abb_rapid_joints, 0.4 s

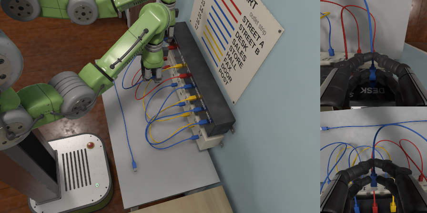R joints -28 -12 67 61 113 156 54, 446 -5 253, 0 0 -100, 6 100 0, 0, tips 19 -3 146, 18 5 147, -18 11 145, -18 -12 145. L joints 0 4 59 45 54 -140 -36, 558 198 238, -1 0 -100, 1 100 0, 0, tips 19 3 147, 18 -7 146, -18 -13 146, -18 10 146. Torso joints 801. Base. Camera 257 -530 925, 23 49 -84, 95 -29 10
T_ROB_R: MoveAbsJ [-27.7,-12.3,67.0,60.9,113.1,155.9,54.1], vmax, fine, tool0;
T_ROB_R: g_MoveTo 0.0;
T_ROB_R: Set_thumb [18.7,-3.4,146.0];
T_ROB_R: Set_index [18.4,5.5,146.5];
T_ROB_R: Set_middle [-18.4,11.5,145.1];
T_ROB_R: Set_ring [-18.4,-11.6,144.8];
T_ROB_L: MoveAbsJ [-0.1,4.4,59.4,44.7,54.1,-140.3,-36.3], vmax, fine, tool0;
T_ROB_L: g_MoveTo 0.0;
T_ROB_L: Set_thumb [18.6,3.2,146.9];
T_ROB_L: Set_index [18.4,-6.6,145.9];
T_ROB_L: Set_middle [-18.4,-12.8,145.8];
T_ROB_L: Set_ring [-18.4,10.2,145.8];
Set_torso [801.4];
Set_base [0.0,0.0,0.0];

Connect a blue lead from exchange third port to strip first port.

T_ROB_R: MoveAbsJ [-27.8,-12.7,67.4,61.1,112.9,156.0,54.0], vmax, fine, tool0;
T_ROB_R: Set_thumb [18.5,27.7,123.4];
T_ROB_R: Set_index [18.4,-37.9,111.5];
T_ROB_R: Set_middle [-18.4,-29.8,115.7];
T_ROB_R: Set_ring [-18.4,29.1,116.9];
T_ROB_L: MoveAbsJ [-0.1,2.2,61.2,45.7,54.7,-141.0,-35.6], vmax, fine, tool0;
T_ROB_L: g_MoveTo 0.1;
T_ROB_L: Set_thumb [18.3,-29.7,123.0];
T_ROB_L: Set_index [18.4,35.5,112.5];
T_ROB_L: Set_middle [-18.4,29.9,115.5];
T_ROB_L: Set_ring [-18.4,-32.1,114.5];
Set_base [-0.2,0.0,0.0];
